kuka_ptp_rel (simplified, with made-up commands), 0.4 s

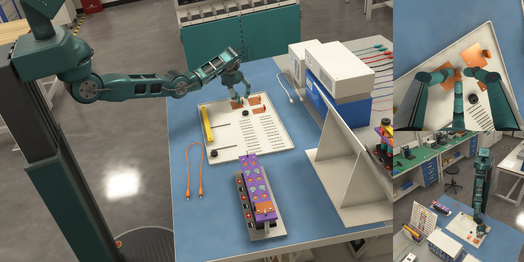R joints -15 60 39 33 -90 85, 677 204 37, 25 -5 -97, 29 -95 13, 25, tips 0 -20 153, 18 10 153, -18 10 152. Torso joints 582. Base. Camera 202 -1139 880, 15 81 -57, 94 -29 -18

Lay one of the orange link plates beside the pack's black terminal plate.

PTP_REL {A1 0.01, A2 0.23, A3 -3.26, A4 0.06, A5 2.49, A6 -1.66}
GRIP(24.5)
